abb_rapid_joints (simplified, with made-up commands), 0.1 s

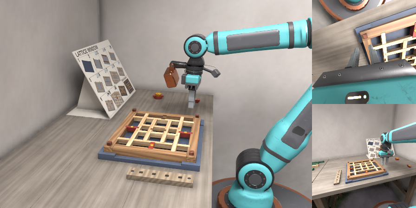R joints 10 -32 133 1 79 0, 324 -44 887, 0 1 -100, 18 98 1, 28. Camera 398 1089 1264, 5 -95 -32, -100 -7 4
MoveAbsJ [10.3,-32.5,132.9,0.9,79.4,0.2], v10, fine, tool0;
g_MoveTo 27.9;

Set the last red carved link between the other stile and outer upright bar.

MoveAbsJ [22.1,-31.3,132.4,0.1,78.8,-10.0], v500, fine, tool0;
